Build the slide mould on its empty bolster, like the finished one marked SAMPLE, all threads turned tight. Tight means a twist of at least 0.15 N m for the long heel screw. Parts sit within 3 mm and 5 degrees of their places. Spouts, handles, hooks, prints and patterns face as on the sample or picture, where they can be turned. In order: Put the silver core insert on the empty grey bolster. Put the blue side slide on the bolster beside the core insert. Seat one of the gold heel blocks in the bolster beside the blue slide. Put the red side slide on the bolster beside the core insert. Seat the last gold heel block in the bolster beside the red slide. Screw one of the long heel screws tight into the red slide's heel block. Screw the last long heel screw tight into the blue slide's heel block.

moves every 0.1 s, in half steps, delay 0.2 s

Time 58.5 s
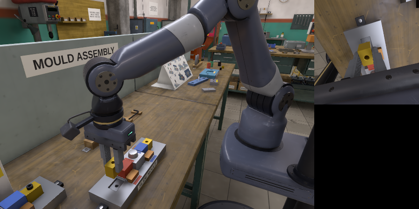C524 R473586340499600500410499543025e542487371

hold
hold
R503506503
R502514504
R502524504
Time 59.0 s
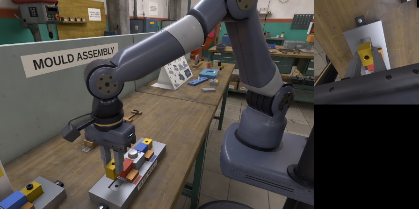C524 R473586340499600500410499543025e542488371

R502532504
R503530503
R503522503
R503514503
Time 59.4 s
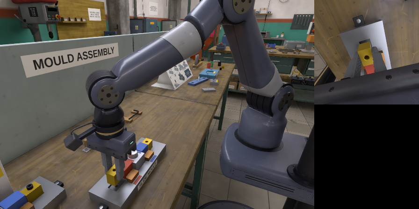C524 R473593341499600500410499543025e540489371

R501510501
R501506501
R501506501
R501506501
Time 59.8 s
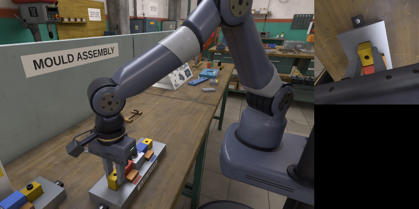C524 R473596341500600500410499544025e539491370

R501504501
hold
hold
R501504501500500500512
hold
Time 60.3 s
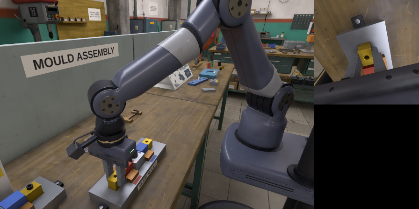C524 R473597341500600500410499543025e538491370

hold
R501498501
hold
hold
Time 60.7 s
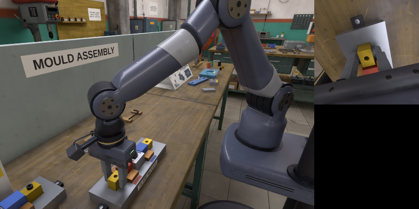C524 R473598341500600500410500543037e538492370

hold
R501486501
R500470503
R493448516
R483434533500500500489
R464442565
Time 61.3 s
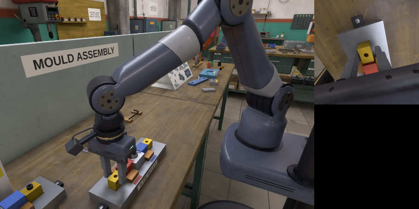C524 R473594341500600500410500543037e539490370

R446462592
R435484607
R434494611500502500500
R434498611
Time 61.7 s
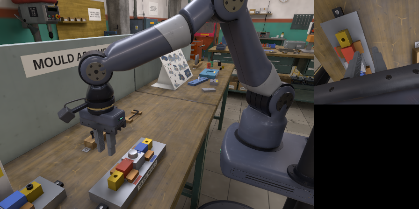C524 R463583357500600500410500543026e539488377

R435498607
R439500602
R445504594
R458514571
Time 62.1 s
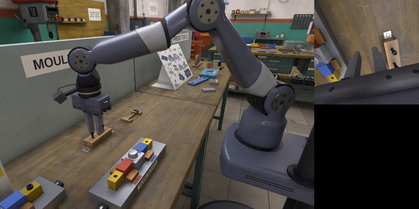C524 R449583380500600500410500544026e530494388

R473524546500500500500
R488526524
R496524513
R500514503
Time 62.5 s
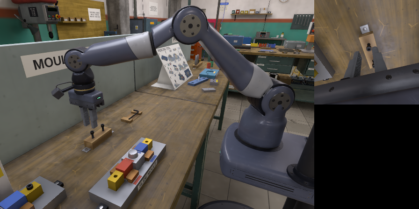C524 R441587394500600500410500544026e522503395

hold
R503498500
hold
hold
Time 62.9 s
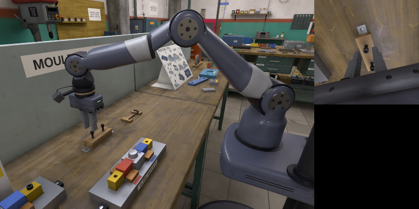C524 R440590395500600500410500544026e521505395

hold
hold
R506496500
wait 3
R503506503
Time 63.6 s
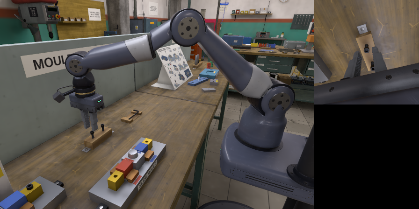C524 R441590395500600500410500544026e521504395

R504514501
R504518501
R504516501500502500474
R503510503
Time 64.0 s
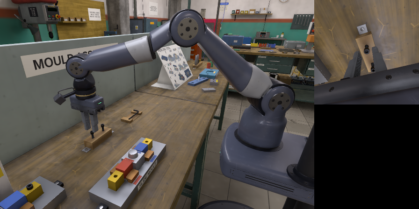C524 R441592395500600500410500544026e521504395

R501504501
hold
hold
hold
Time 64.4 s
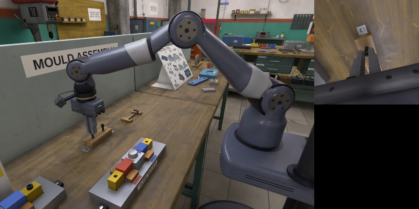C524 R441594395500600500411500545010e520505395

R503498500
R503492500
R504480501
R503466503
R501456501
R503462500
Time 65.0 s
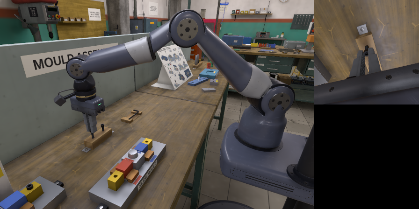C524 R441592395501600500411500545010e521505395

R503472500
hold
hold
R504498501
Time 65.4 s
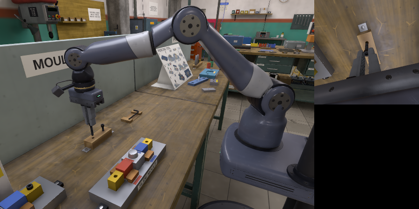C524 R441585395500600500411500545010e522503395

hold
R501494501
R503484500499498501500
R507472496499496501500
R519454477500490500500
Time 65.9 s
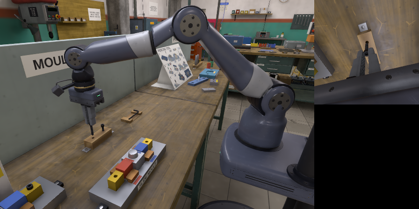C524 R441585395500600500411500545010e522502395

R533442454500482500500
R550448426500470500500
R562466405500462500500
R569482395500458500500
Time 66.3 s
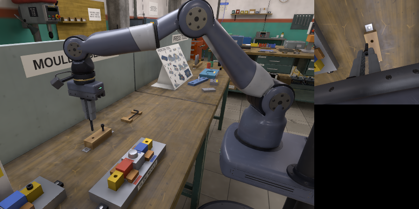C524 R444576389500600500407500538010e527497393

R572492392500456500500
R570498393500456500500
R569500392499456499500
R564500403499460499500
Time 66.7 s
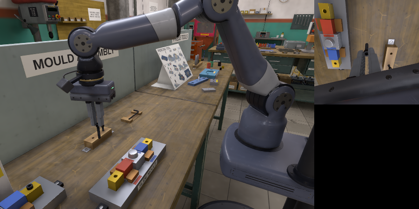C524 R457571367500600500400499508010e538488384

R556504418499466499500
R539516444500478500500
R523528467500486500500
R510526487
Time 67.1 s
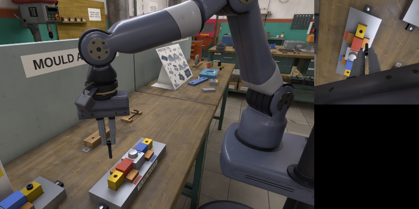C524 R471572346500600500402500478010e545484376

R503520497
R501510501
hold
hold
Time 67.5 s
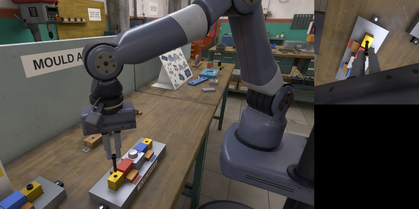C524 R473577341500600501404500472010e545485373

hold
hold
hold
R500498503
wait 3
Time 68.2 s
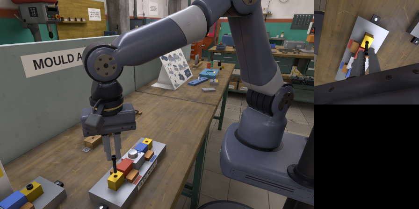C524 R473578341500600500404500472010e545485373

R500504500499500501504
R500510500499498501500
R501512501500492500500
R501510501500482500500
R501510501500450500500
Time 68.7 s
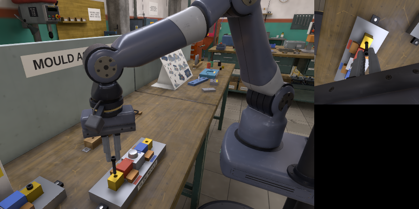C524 R473579341500600500404500472010e544485373

R501512501500422500500
R501520501500428500500
R503526500500448500500
R501530501500462500500
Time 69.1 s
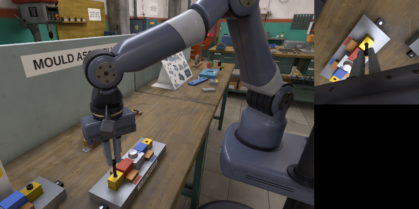C524 R473582341500600500419500441011e543486372

R501528501499462501500
R501520501499440501500
R501512501500414500500
R501508501500396500500
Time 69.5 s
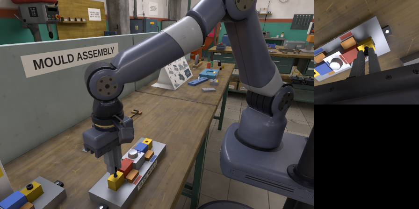C524 R473588341500600500444500417011e541488372

R501506501500398500500
R503506503500436500500
R503506503500476500500
hold
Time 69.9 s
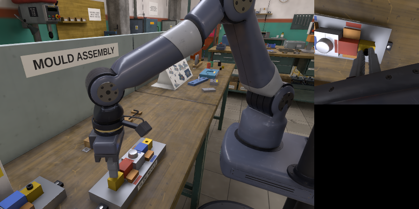C524 R473591341500600500511500401011e540489371

hold
R503506503500546500500
R504506501500592500500
R504506501501610499500
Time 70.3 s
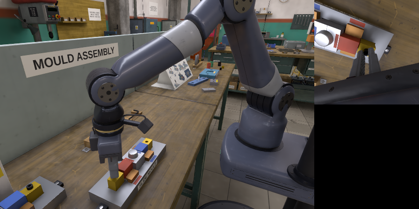C524 R473591341499600500521500402011e540489371

R504506501500614497500
R504506501499616499500
R503506500500616500500
R503506500500614500500
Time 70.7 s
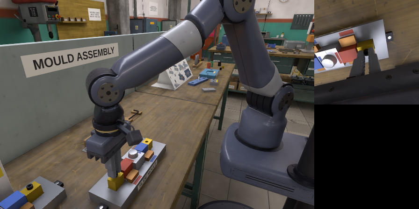C524 R473591341500600500450500413011e540489371

R503506500500614500500
R501506499500616500500
R501506499500614500500
R501506499500616500500
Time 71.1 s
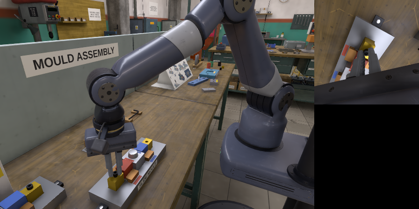C524 R473591341500600500402500479011e540489371

R501506499500614500500
R499506499499616501500
R499506499499614501500
R499506499499614501500
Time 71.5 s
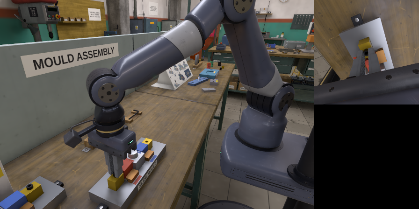C524 R473591341500600501419500559011e540489371

R499506499500614500500
R497506500500616500500
R497506500499614501500
R499506501500614503500
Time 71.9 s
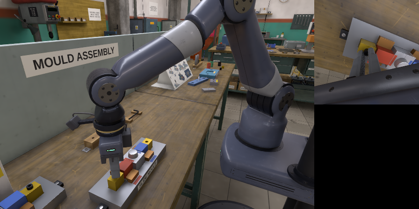C524 R474591341500600500489500599011e540489371

R499506501501616501500
R499506501500614500500
R497506503500614500500
R499506504501614501500
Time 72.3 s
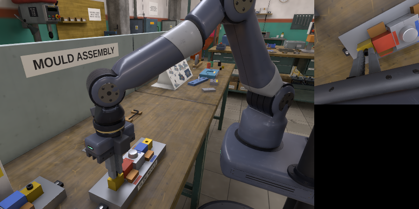C524 R473591341500600500566500575011e540489371

R499506504501616501500
R500506503500614500500
R502506504500616500500
R502506504501616501500
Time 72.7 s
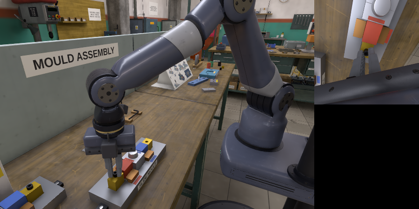C524 R473591341500600500600500502010e540489371

R502506504501606499500
R502506504501568499500
hold
R503506503500506500500
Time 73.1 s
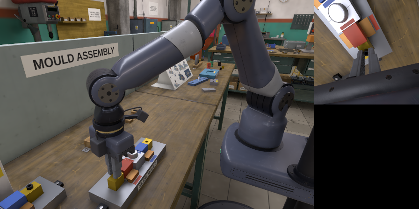C524 R473591341500600499570500429011e540489371

hold
hold
R503502503500452500510
R503500503500404500505
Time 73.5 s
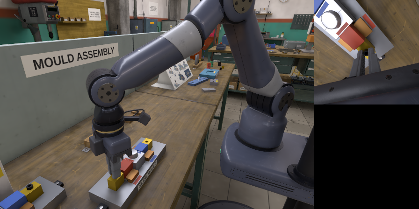C524 R473591341499600499562500421010e540489371

R502498504500384500500
R503494503500382500500
R501494501500380500500
R501496501500382500500
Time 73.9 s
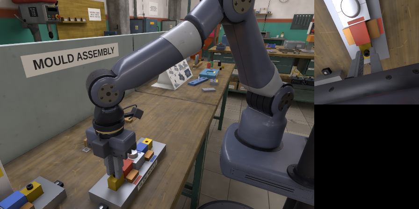C524 R473591341500600500594500467015e540489371

R501498501500380500500
R501498501499380501500
R503498500497380500500
R501498501499382499500
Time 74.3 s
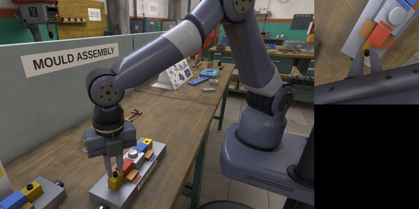C524 R473591341500600500585500552015e540489371

R501500501500380500500
R501500501500380500500
R503498500500380500500
R501498501500380500500
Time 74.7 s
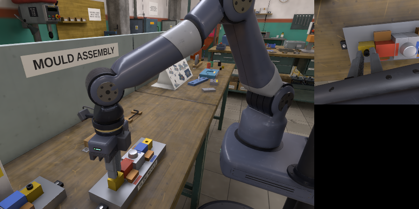C524 R473591341500600500514500599015e540489371

R501500501499380501500
R501502501499380501500
R501502501500382500500
R501502501500390500500
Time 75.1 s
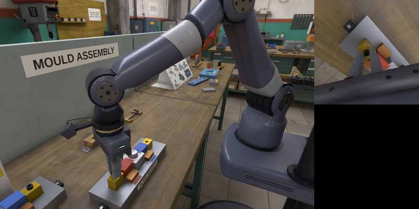C524 R473591341500600500431500572015e540489371

R501500501500428500500
R503500503500478500492
R501500501500542500500
R501498501500594500500
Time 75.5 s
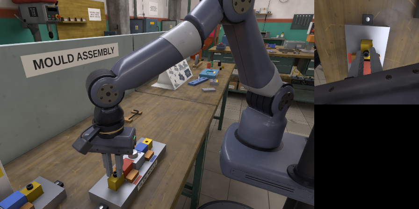C524 R473591341500600500400500507015e540489371

R500498500500618500500
R500498500501620501500
R500498500501620501500
R500498500500618500500
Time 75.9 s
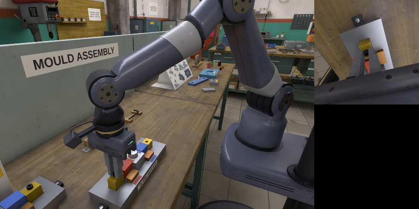C524 R473591341500600500418500558012e540489371

R500498500500618500500
R499498501501622501500
R499498501501622501500
R500498503500620503500
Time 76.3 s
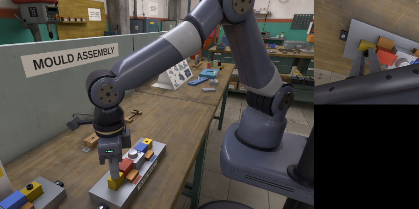C524 R473592341501600500493500600012e540489371

R500498503500620503500
R500498503500620500500
R500498503500620500500
R500500503501620501500
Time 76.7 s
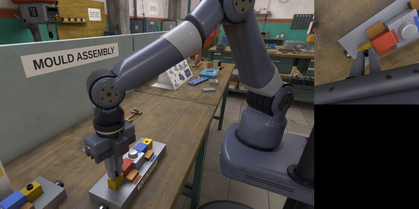C524 R473592341500600500574500567012e540489371

R500500503501618501500
R500500503500620500500
R500500503500620500500
R500500503503612500500
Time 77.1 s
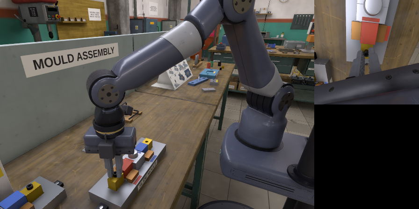C524 R473592341500600500599500485012e540489371

R501498501503572500500
R501498501500526500500
hold
hold
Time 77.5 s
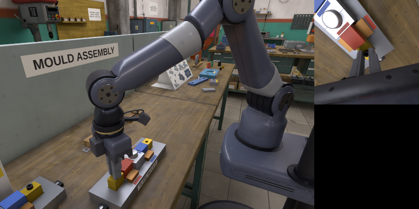C524 R473592341500600500562500422012e540489371

R500496503500450500510
R500494503500400500504
R501492501499382501500
R503494500499380501500
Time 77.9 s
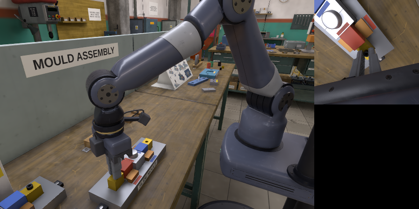C524 R473592341500600500571500430015e540489371

R503496500500380500500
R501498501500378500500
R501500501499380499500
R503500503499382499500
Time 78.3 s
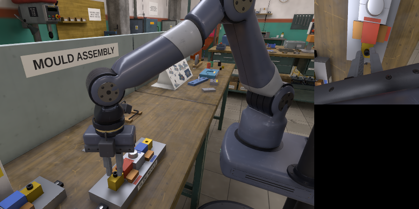C524 R473591341500600500599500511016e540489371

R501498501500382500500
R501498501499380501500
R503498500499382501500
R501498501500380500500
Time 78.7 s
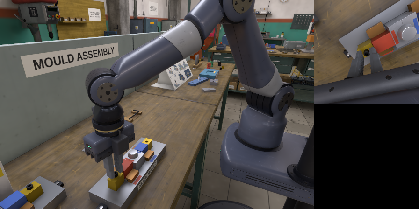C524 R473591341500600500554500584016e540489371

R501498501500380500500
R501500501500380500500
R501500501500380500500
R501502501500380500500
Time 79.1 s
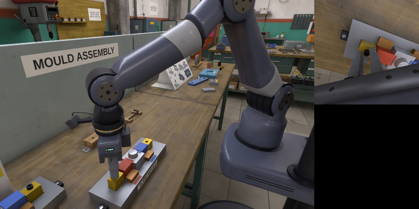C524 R473591341500600500470500595016e540489371

R501504501500380500500
R503504503500390500500
R504500501500426500500
R501498501500480500492
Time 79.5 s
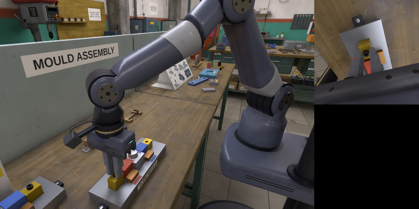C524 R473591341500600500407500537016e540489371

R501498501500544500500
R501500501500594500500
R501500501500616500500
R501500501500620500500
